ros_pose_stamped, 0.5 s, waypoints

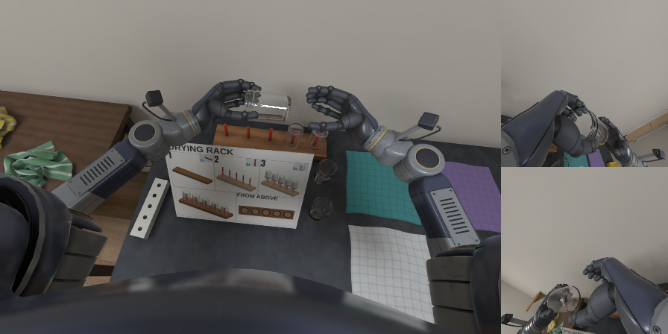R 442 -101 405, 0 100 -1, 100 0 0, 78, tips 15 0 124, 21 93 126, 4 93 126, -12 94 121, -27 92 108. L 442 34 412, 1 -100 0, -100 -1 0, 54, tips 16 -11 124, 21 -78 126, 4 -81 125, -13 -76 121, -28 -90 109. Base. Head 6 64. Camera 94 6 801, 43 4 -90, 10 -99 0
right_pose: {position: {x: 0.4420, y: -0.1009, z: 0.4050}, orientation: {x: -0.502, y: -0.503, z: -0.497, w: 0.498}}
right_gripper: {position: 0.0780}
right_thumb: {thumb_x: 0.0152, thumb_y: 0.0001, thumb_z: 0.1244}
right_index: {index_x: 0.0212, index_y: 0.0931, index_z: 0.1256}
right_middle: {middle_x: 0.0041, middle_y: 0.0931, middle_z: 0.1256}
right_ring: {ring_x: -0.0122, ring_y: 0.0937, ring_z: 0.1213}
right_little: {little_x: -0.0271, little_y: 0.0923, little_z: 0.1080}
left_pose: {position: {x: 0.4417, y: 0.0341, z: 0.4117}, orientation: {x: 0.502, y: -0.498, z: 0.501, w: 0.498}}
left_gripper: {position: 0.0537}
left_thumb: {thumb_x: 0.0157, thumb_y: -0.0110, thumb_z: 0.1244}
left_index: {index_x: 0.0207, index_y: -0.0781, index_z: 0.1255}
left_middle: {middle_x: 0.0038, middle_y: -0.0813, middle_z: 0.1252}
left_ring: {ring_x: -0.0125, ring_y: -0.0757, ring_z: 0.1212}
left_little: {little_x: -0.0277, little_y: -0.0901, little_z: 0.1089}
base: {forward: 0.0000, left: 0.0000, turn_left: 0.000}
head: {pan: 0.101, tilt: 1.120}

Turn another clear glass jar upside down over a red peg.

right_pose: {position: {x: 0.4397, y: -0.0251, z: 0.4085}, orientation: {x: -0.501, y: -0.505, z: -0.497, w: 0.498}}
right_gripper: {position: 0.0779}
right_index: {index_x: 0.0212, index_y: 0.0932, index_z: 0.1256}
right_middle: {middle_x: 0.0041, middle_y: 0.0933, middle_z: 0.1256}
right_ring: {ring_x: -0.0121, ring_y: 0.0939, ring_z: 0.1213}
right_little: {little_x: -0.0277, little_y: 0.0950, little_z: 0.1068}
left_pose: {position: {x: 0.4419, y: 0.0346, z: 0.4119}, orientation: {x: 0.502, y: -0.498, z: 0.502, w: 0.499}}
left_gripper: {position: 0.0390}
left_thumb: {thumb_x: 0.0172, thumb_y: -0.0319, thumb_z: 0.1214}
left_index: {index_x: 0.0207, index_y: -0.0668, index_z: 0.1233}
left_middle: {middle_x: 0.0045, middle_y: -0.0740, middle_z: 0.1240}
left_ring: {ring_x: -0.0123, ring_y: -0.0737, ring_z: 0.1211}
left_little: {little_x: -0.0276, little_y: -0.0903, little_z: 0.1090}
base: {forward: -0.0001, left: 0.0000, turn_left: 0.000}
head: {pan: 0.101, tilt: 1.119}
